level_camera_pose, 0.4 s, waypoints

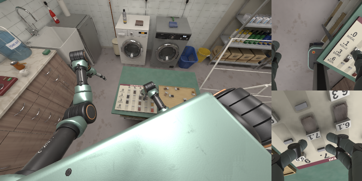R 103 774 400, 3 97 26, -93 -7 37, 33, tips 0 -26 146, 12 25 147, -12 23 146. L -313 578 408, 0 100 0, 91 0 41, 126, tips 0 75 145, 12 -74 147, -12 -74 147. Base. Head -24 60. Camera 830, 0 87 50, 100 0 0
R526694350503597526407493537033t500500500i500500500m500500500 L422645352500600500591500541126t500500500i500500500m500500500 B500500500 E500500

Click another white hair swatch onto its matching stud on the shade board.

R521695352499597526408489537033m500501500 L422644352500600500591500541126 B500499500
